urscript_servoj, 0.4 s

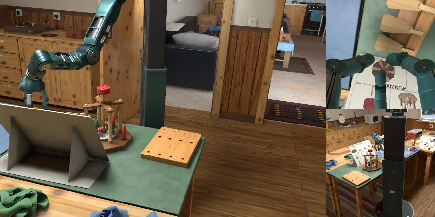R joints -51 32 71 -41 -100 -98, 436 320 932, 1 0 -100, -77 64 0, 23, tips 0 -20 152, 17 10 152, -17 10 152. Torso joints 774. Base. Camera 137 1682 1502, -17 -91 -38, -98 17 5
servoj([-0.8824, 0.5562, 1.2421, -0.7154, -1.7451, -1.7078])
rq_move(216)
set_thumb([0.000, -0.020, 0.152])
set_index([0.017, 0.010, 0.152])
set_middle([-0.017, 0.010, 0.152])
set_torso([0.774])
set_base([0.000, 0.000, 0.0000])

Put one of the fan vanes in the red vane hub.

servoj([-1.0299, 0.5860, 0.9644, -0.6573, -1.8129, -1.2429])
rq_move(215)
set_index([0.017, 0.010, 0.153])
set_middle([-0.017, 0.010, 0.153])
set_base([0.000, 0.000, 0.0001])
